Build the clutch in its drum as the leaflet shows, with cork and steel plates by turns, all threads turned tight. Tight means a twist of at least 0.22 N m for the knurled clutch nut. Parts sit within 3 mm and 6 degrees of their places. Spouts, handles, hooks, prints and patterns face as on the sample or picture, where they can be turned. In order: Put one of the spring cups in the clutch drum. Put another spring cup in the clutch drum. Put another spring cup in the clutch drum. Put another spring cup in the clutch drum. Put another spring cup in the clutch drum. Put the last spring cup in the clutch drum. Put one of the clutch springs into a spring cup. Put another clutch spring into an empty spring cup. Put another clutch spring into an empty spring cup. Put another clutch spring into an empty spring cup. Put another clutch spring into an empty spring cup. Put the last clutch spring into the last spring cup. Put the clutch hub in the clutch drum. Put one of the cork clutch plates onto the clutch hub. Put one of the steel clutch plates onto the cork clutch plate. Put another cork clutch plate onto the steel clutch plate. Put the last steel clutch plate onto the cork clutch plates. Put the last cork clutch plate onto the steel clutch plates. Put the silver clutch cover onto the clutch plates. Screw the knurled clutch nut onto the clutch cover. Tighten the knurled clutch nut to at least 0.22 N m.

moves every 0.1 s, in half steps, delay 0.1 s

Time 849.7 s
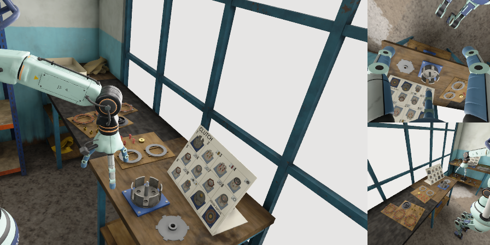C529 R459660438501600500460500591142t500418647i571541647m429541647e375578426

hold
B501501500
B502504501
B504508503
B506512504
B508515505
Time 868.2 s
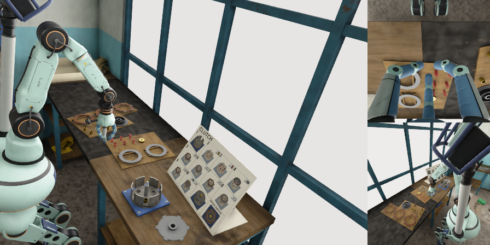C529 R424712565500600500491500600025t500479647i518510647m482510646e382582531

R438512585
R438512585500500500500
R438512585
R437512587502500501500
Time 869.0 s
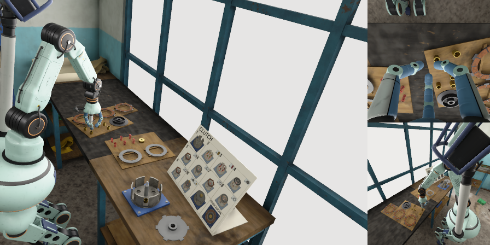C529 R398718600500600499491501600025t500479647i518510647m482510646e381587549

R490522515
hold
hold
hold
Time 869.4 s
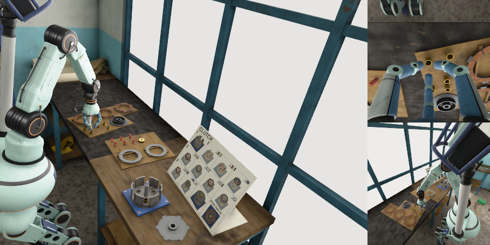C529 R397721602500600500491500600025t500479647i518510647m482510646e381589551

hold
hold
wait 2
R500518500
R499536502
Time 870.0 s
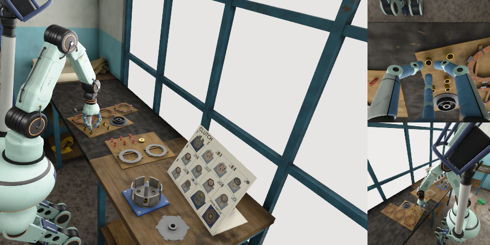C529 R397721602500600500491500600025t500479647i518510647m482510646e381589551

R499540502
R502532501
R501518498
hold
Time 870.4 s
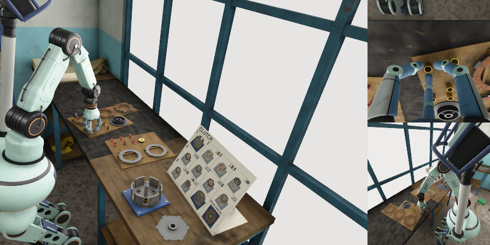C529 R397729602500600500491500600025t500479647i518510647m482510646e384593557

hold
hold
Rt500505500i495497500m504498500
hold
Rt500505500m504498500
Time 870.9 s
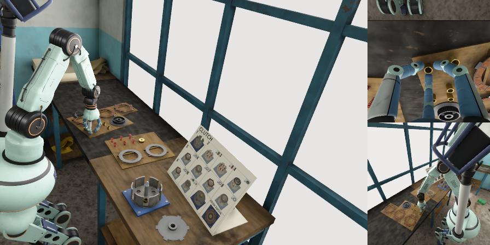C529 R397729602500600500491500600019t500483647i515509647m484509646e384593557

Rt500502499i497498498m502499499
Rt500505498i493496496m507496497
Rt500509496i488493494m511493494
Rt500510495i488493493m512493493
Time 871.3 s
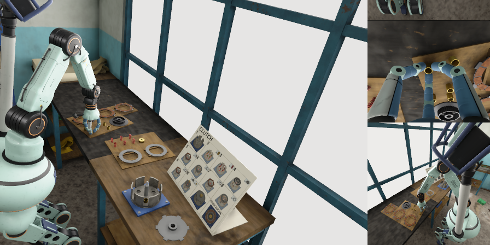C529 R397729602500600500491500600013t500485646i512507646m487508646e384593557

hold
R500496500i489494494m511494494
R502478496
R509462487i488494494m511493494
